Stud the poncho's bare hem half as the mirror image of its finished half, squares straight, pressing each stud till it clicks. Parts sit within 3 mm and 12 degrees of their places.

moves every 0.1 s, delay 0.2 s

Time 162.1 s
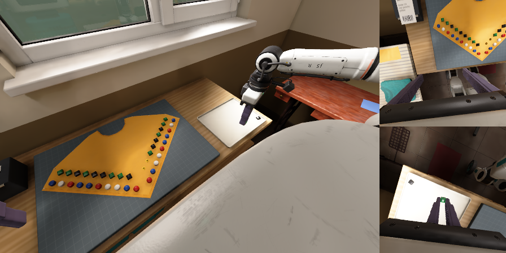C550 R557616353501600500440500420015e615533306 L414575249500600500580500560128e378525186

R448500479499481501500
R448500479500481501500
R449500479500481501500
R449500479500482500500e460520526
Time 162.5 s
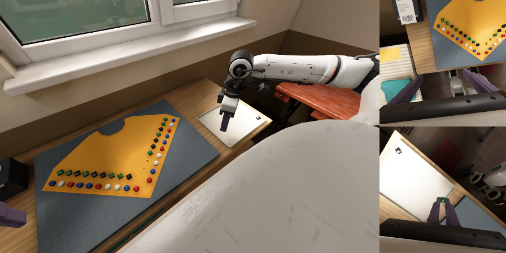C550 R534615343500600500465500406015e606542317 L414575249500600500580500560128e378525186

R448500479500482500500e455517525
R448500480500481501500e451515522
R449500480500481501500
R449500479500482501500
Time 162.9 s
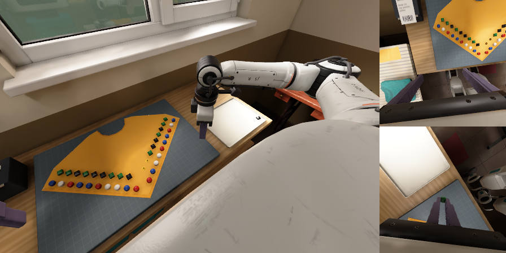C550 R512615335501600500493500400015e589551328 L414575249500600500580500560128e378525186

R449500479500482500500
R449501479500481500500
R448501479500481501500
R449501479500481501500
